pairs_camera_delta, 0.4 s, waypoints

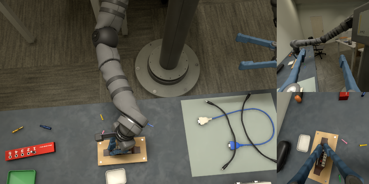R -101 231 926, -34 56 76, -45 -80 39, 5. L 351 -140 791, -98 -12 13, 17 -80 58, 124. Camera 1001, -1 -32 -95

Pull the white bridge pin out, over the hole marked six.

R: position x=+0 y=+3 z=+8 rotation rx=+0.0 ry=-0.5 rz=-0.2 grip=-5
